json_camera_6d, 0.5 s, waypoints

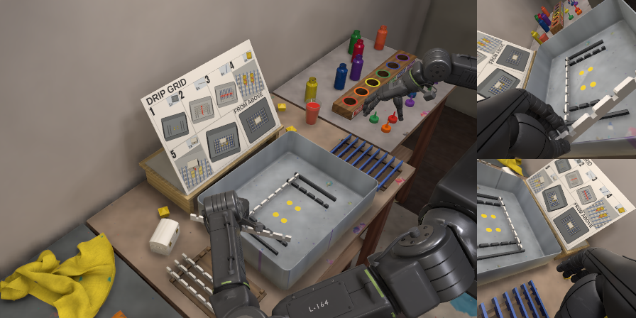R 419 -127 1303, 0 72 70, -97 -17 18, 81, tips 13 -10 103, 18 89 104, 3 90 105, -11 90 102, -24 88 86. L 4 168 1129, 0 72 69, -26 67 -70, 2, tips 12 -32 105, 20 -47 105, 5 -47 105, -8 -35 48, -18 -34 44. Base. Camera 1060, 0 -71 -70
{"right": {"position": [0.419, -0.127, 1.303], "rotation": [-0.247, 0.676, -0.694, -0.969, -0.171, 0.178], "gripper": 0.081, "thumb": [0.013, -0.010, 0.103], "index": [0.018, 0.089, 0.104], "middle": [0.003, 0.090, 0.105], "ring": [-0.011, 0.090, 0.102], "little": [-0.024, 0.088, 0.086]}, "left": {"position": [0.004, 0.168, 1.129], "rotation": [0.966, 0.182, -0.185, -0.260, 0.669, -0.696], "gripper": 0.002, "thumb": [0.012, -0.032, 0.105], "index": [0.020, -0.047, 0.105], "middle": [0.005, -0.047, 0.105], "ring": [-0.008, -0.035, 0.048], "little": [-0.018, -0.034, 0.044]}, "base": [0.000, 0.000, 0.000]}

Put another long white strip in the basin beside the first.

{"right": {"position": [0.419, -0.127, 1.303], "rotation": [-0.247, 0.676, -0.694, -0.969, -0.171, 0.178], "gripper": 0.081, "thumb": [0.013, -0.010, 0.103], "index": [0.018, 0.089, 0.104], "middle": [0.003, 0.090, 0.105], "ring": [-0.011, 0.090, 0.102], "little": [-0.024, 0.088, 0.086]}, "left": {"position": [0.059, 0.107, 1.192], "rotation": [0.988, -0.112, 0.110, 0.157, 0.686, -0.710], "gripper": 0.000, "thumb": [0.013, -0.041, 0.102], "index": [0.019, -0.043, 0.104], "middle": [0.005, -0.042, 0.104], "ring": [-0.008, -0.035, 0.047], "little": [-0.018, -0.035, 0.043]}, "base": [0.000, 0.000, 0.000]}
